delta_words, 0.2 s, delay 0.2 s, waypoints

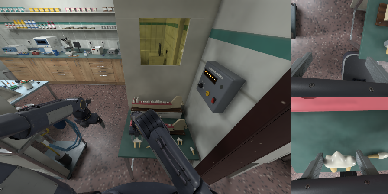R -63 748 393, 1 96 -28, 100 0 3, 65. L -325 527 368, 0 98 17, 100 0 -1, 110. Base. Camera 790, 0 62 78, 100 0 0

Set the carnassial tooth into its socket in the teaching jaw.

R right 37 up 35 away 19 tipaway 16 cw 1 close 4 L right 0 B500500500
